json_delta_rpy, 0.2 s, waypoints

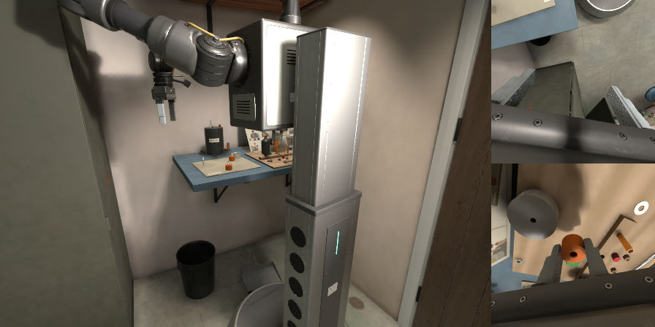R 536 -376 76, -10 18 -98, -89 -45 0, 33. L 400 299 276, 0 0 -100, -83 55 0, 110. Base. Camera -523 544 356, 80 -52 -28, -55 -83 -3

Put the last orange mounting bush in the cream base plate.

{"right": {"position": {"x": 17.1, "y": 63.5, "z": 6.8}, "rotation": {"roll": 0.1, "pitch": -0.1, "yaw": 0.0}, "grip": 0.25}, "left": {"position": {"x": -0.3, "y": 0.4, "z": 0.1}}}
